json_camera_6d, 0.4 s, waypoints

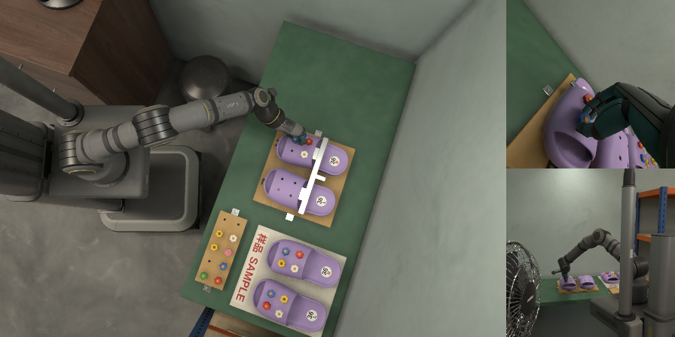R 137 -96 1184, 18 37 91, 88 36 -32, 17, tips 13 22 104, 18 52 105, 3 51 105. Base. Camera 1236, 0 -15 -99
{"arm": {"position": [0.137, -0.096, 1.184], "rotation": [0.447, -0.856, 0.259, 0.876, 0.361, -0.321], "gripper": 0.017, "thumb": [0.013, 0.022, 0.104], "index": [0.018, 0.052, 0.105], "middle": [0.003, 0.051, 0.105]}, "base": [0.000, 0.000, 0.000]}

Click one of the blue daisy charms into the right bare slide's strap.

{"arm": {"position": [0.138, -0.094, 1.190], "rotation": [0.447, -0.856, 0.258, 0.876, 0.361, -0.321], "gripper": 0.001, "thumb": [0.014, 0.043, 0.098], "index": [0.017, 0.039, 0.100], "middle": [0.004, 0.042, 0.102]}, "base": [0.000, 0.000, 0.000]}
